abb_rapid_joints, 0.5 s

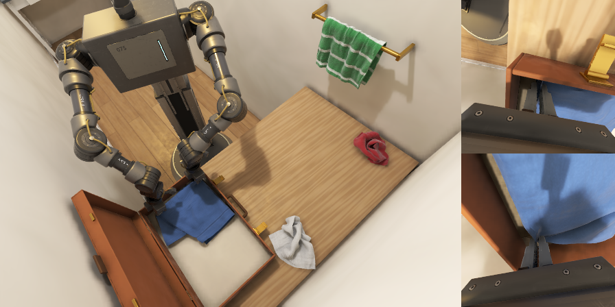R joints 78 3 -127 60 -63 -7 -143, 587 -190 831, 13 -29 -95, 90 44 -2, 5. L joints 68 6 -104 79 -61 -19 93, 488 24 832, 7 -12 -99, 91 41 1, 7. Torso joints 860. Base. Camera 1029 212 1927, -50 1 -87, 25 96 -14
T_ROB_R: MoveAbsJ [77.6,2.6,-127.2,59.7,-62.8,-7.3,-142.7], vmax, fine, tool0;
T_ROB_R: g_MoveTo 5.2;
T_ROB_L: MoveAbsJ [68.4,6.4,-104.2,78.5,-61.0,-19.0,93.4], vmax, fine, tool0;
T_ROB_L: g_MoveTo 7.0;
Set_torso [860.2];
Set_base [0.0,0.0,0.0];

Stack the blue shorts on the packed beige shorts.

T_ROB_R: MoveAbsJ [77.3,2.9,-127.2,59.9,-62.8,-7.2,-142.6], vmax, fine, tool0;
T_ROB_R: g_MoveTo 4.2;
T_ROB_L: MoveAbsJ [67.9,6.4,-104.2,78.7,-60.7,-19.1,93.6], vmax, fine, tool0;
T_ROB_L: g_MoveTo 5.1;
Set_base [-0.1,0.0,0.0];
